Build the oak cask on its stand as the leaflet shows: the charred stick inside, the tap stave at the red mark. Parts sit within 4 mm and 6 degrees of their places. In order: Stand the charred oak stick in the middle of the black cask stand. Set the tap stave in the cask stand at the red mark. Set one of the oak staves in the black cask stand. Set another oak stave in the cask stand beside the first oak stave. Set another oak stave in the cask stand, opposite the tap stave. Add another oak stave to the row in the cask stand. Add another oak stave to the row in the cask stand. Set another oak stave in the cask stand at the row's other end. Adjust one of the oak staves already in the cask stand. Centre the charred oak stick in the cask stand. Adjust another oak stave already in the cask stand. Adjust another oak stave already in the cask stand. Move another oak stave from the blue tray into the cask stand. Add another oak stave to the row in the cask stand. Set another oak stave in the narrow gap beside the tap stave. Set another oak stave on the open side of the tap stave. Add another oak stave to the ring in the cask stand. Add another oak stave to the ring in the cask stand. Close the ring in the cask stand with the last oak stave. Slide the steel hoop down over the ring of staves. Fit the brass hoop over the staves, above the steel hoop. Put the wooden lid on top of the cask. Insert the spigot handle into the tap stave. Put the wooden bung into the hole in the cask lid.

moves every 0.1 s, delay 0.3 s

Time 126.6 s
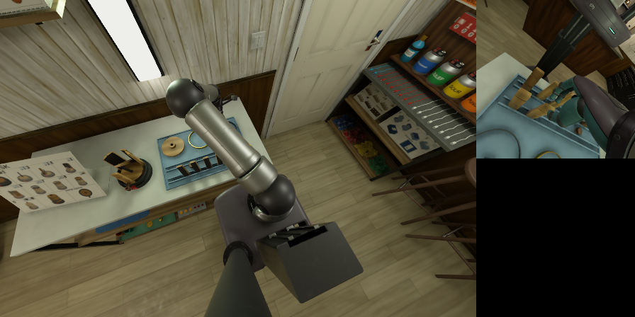C564 R486682372500600500535500406023t515528624i524566626m506566625r490540566l479539559e470575330

R501508500t500505500i500494500m500495500
Rt500504500i500494500m500495500
Rt500505500i500493500m500495500
Rt500501499i500497499m500499499
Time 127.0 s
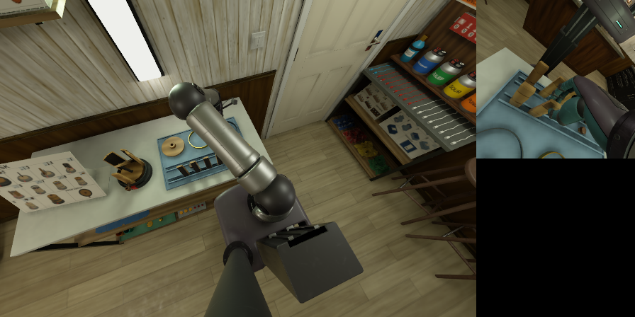C564 R486689373500600500535500406014t515532624i524560626m506561625r490540566l479539559e470579332

Rt501506498i499497498m500499499r500501499
Rt501510497i499496498m500498499r500500497l500500497
R502499499m500497499
Rt501508498r500500497l501500497
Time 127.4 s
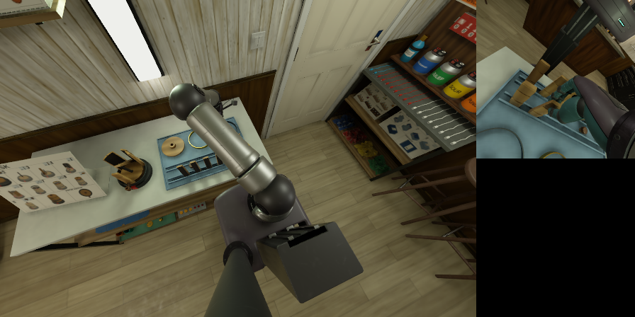C564 R486689373499600500535500406008t515534625i524556627m506557626r490540566l479539559e469580332

Rm500496498r500500497l501501498
Rl501501498
Rr500500497l500500498
Rl500500498
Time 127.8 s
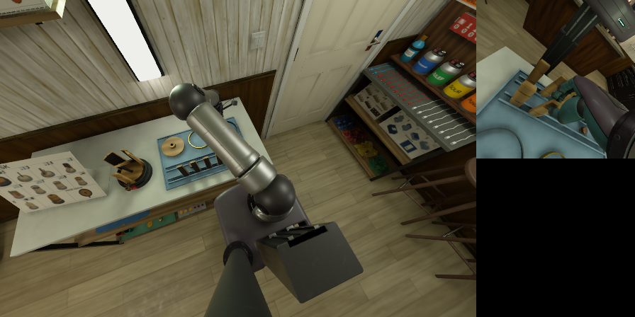C564 R486690373499600500535500406007t515535624i524557626m506558626r491540563l479539557e469580332

hold
Rr499501498l500501498
R501495499
R501487499
R500477497501502500500
